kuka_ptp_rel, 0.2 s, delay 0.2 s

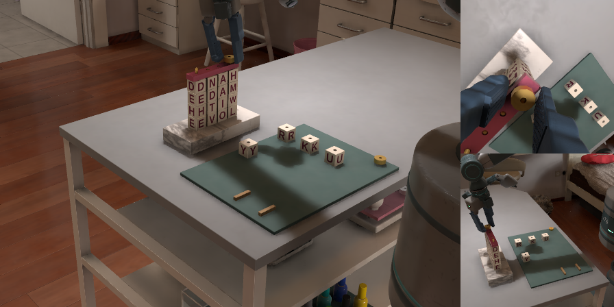R joints -1 64 51 -7 74 -122, 724 -20 182, -15 -11 -98, -80 -57 18, 33. Torso joints 220. Base. Camera -387 827 679, 70 -53 -47, -59 -81 2

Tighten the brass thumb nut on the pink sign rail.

; hold
